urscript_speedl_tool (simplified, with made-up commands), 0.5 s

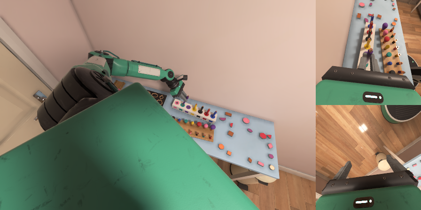R 623 608 -293, 0 100 0, -62 0 79, 110. L 182 736 523, 64 71 -31, -42 -2 -91, 12. Base. Head 52 57. Camera 862, 0 84 54, 100 0 0

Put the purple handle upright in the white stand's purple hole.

right: speedl(in_tool([0.000, 0.000, 0.000, 0.00, 0.00, 0.00]), a=5)
right: rq_move(0)
left: speedl(in_tool([0.020, -0.002, 0.046, 0.00, 0.25, 0.02]), a=5)
left: rq_move(255)
set_base([0.000, 0.000, 0.000])
set_head([0.00, 0.00])
